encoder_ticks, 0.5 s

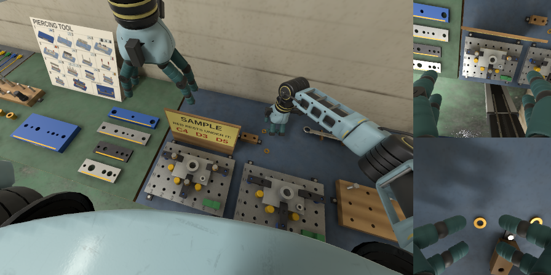R joints 59 30 -75 66 -113 78 28, 547 -204 40, -2 1 -100, -99 -11 1, 34, tips 19 -24 109, 19 26 110, -19 24 109, -19 -24 110. L joints 116 48 -87 119 116 -101 164, 363 143 396, 0 0 -100, 0 -100 0, 112, tips 19 66 131, 19 -66 131, -19 -66 131, -19 66 131. Torso joints 831. Base. Camera 120 10 653, 48 7 -87, 15 -99 0
2718,2393,1199,2795,760,2941,2366,34,19,-24,109,19,26,110,-19,24,109,-19,-24,110,3366,2595,1060,3405,3371,904,3917,112,19,66,131,19,-66,131,-19,-66,131,-19,66,131,831,0,0,2048

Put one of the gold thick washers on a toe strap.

2697,2349,1186,2707,744,2882,2327,32,19,-24,109,19,23,109,-19,24,109,-19,-24,109,3365,2595,1060,3405,3371,904,3916,112,19,66,131,19,-66,131,-19,-66,131,-19,66,131,831,0,0,2048
